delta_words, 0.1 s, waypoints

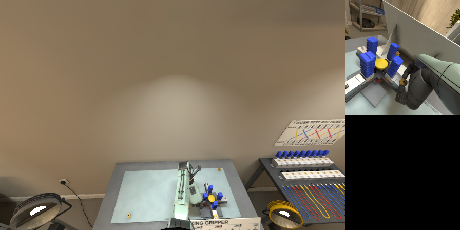R 168 962 333, 17 98 4, 28 0 -96, 9, tips 22 36 130, 24 74 131, 8 54 83, -14 50 75. Base. Camera 1071, 0 60 80, 100 0 0

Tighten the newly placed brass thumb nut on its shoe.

R right 0 tipaway 0 open 4t500498498i502504500m500500500r500500499 B500500500
